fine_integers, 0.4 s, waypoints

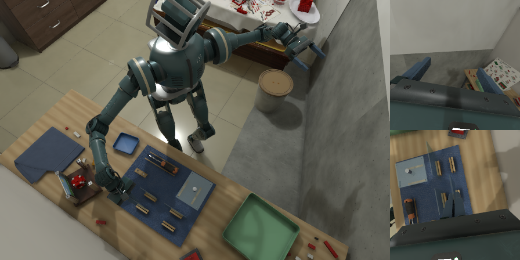R 511 -486 185, 44 25 -86, 49 -87 0, 2. L 441 451 523, 98 16 -13, 16 -99 1, 110. Base. Camera 857 -384 1308, -42 24 -88, 49 87 1
51065,-48614,18542,-28155,-7380,-7630,225,44100,45080,52275,-22862,-1950,-19981,11000,0,0,0

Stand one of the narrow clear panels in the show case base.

51045,-48630,22034,-28162,-7387,-7612,32,44102,45085,52330,-22860,-1951,-19985,11000,2,1,0
